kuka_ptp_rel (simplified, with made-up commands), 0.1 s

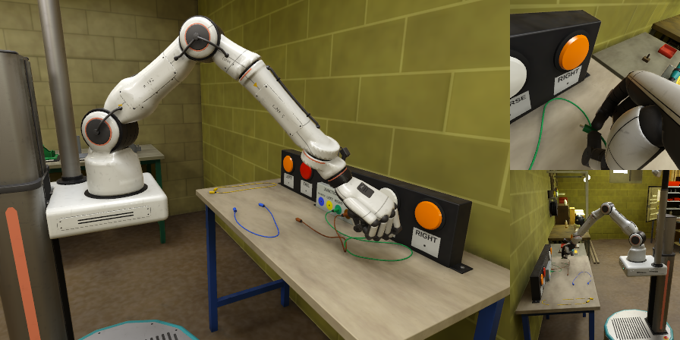R joints 33 44 94 -67 9 100, 685 -400 59, 27 13 -95, 39 -92 -1, 0, tips 25 53 154, 26 78 156, 9 64 89, -15 62 79, -32 60 72. Torso joints 526. Base. Camera 23 -972 452, 44 87 -24, 89 -45 1

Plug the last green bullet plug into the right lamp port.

PTP_REL {A1 -0.36, A2 1.57, A3 -2.65, A4 2.22, A5 3.12, A6 0.03}
